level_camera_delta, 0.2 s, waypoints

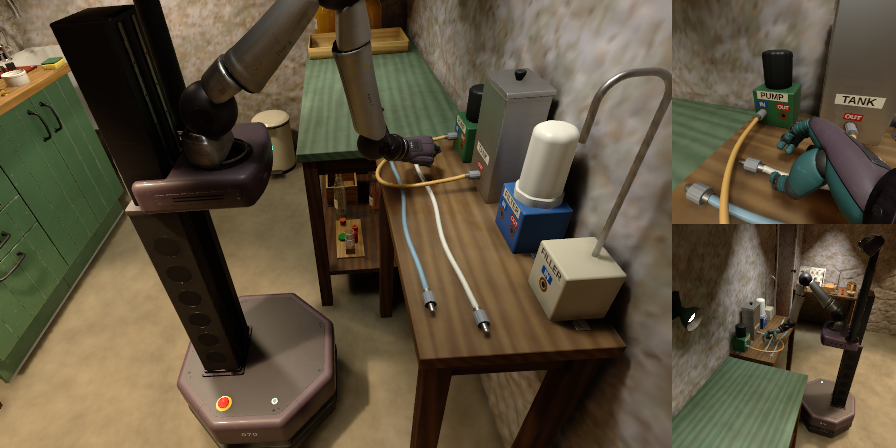R 191 554 982, 12 75 65, 98 -19 4, 35, tips 15 22 124, 24 71 126, 6 72 125, -10 40 66, -22 39 60. Base. Camera 1402, -4 62 78, 100 7 0

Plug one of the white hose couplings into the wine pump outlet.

R499527523500499500501t501500500i500501500m500500500r500500500l500500499 B500500500
